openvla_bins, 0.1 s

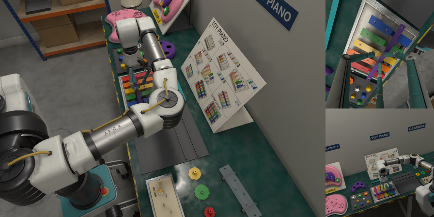R -118 -117 1009, 4 58 82, -96 25 -12, 33, tips 0 -23 199, 19 12 200, -20 12 199. Base. Camera 812, -5 -58 -82

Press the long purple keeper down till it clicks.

128 130 131 128 128 128 49 128 128 128 128 128 128 128 128 128 128 128 128
